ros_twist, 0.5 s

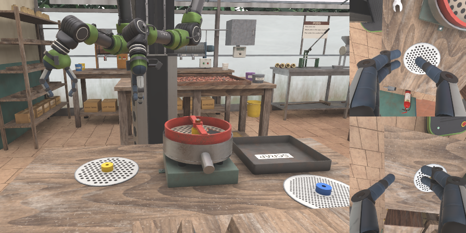R 274 -491 1032, 1 0 -100, 4 100 0, 50, tips 0 -34 146, 12 33 147, -12 33 147. L 405 -231 1017, -8 1 -100, 98 -16 -8, 27, tips 0 23 145, 12 -21 147, -12 -21 147. Base. Camera 1297 -471 1189, -89 38 -26, 39 92 0

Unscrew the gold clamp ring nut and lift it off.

right_twist: {linear: {x: -0.007, y: -0.002, z: 0.001}, angular: {x: 0.00, y: -0.01, z: 0.00}}
right_gripper: {position: 0.050}
right_thumb: {thumb_x: 0.000, thumb_y: 0.000, thumb_z: 0.000}
right_index: {index_x: 0.000, index_y: 0.000, index_z: 0.000}
right_middle: {middle_x: 0.000, middle_y: 0.000, middle_z: 0.000}
left_twist: {linear: {x: -0.007, y: -0.001, z: 0.002}, angular: {x: 0.00, y: -0.01, z: 0.00}}
left_gripper: {position: 0.027}
left_thumb: {thumb_x: 0.000, thumb_y: 0.000, thumb_z: 0.000}
left_index: {index_x: 0.000, index_y: 0.000, index_z: 0.000}
left_middle: {middle_x: 0.000, middle_y: 0.000, middle_z: 0.000}
cmd_vel: {linear: {x: 0.031, y: 0.008}, angular: {z: 0.056}}
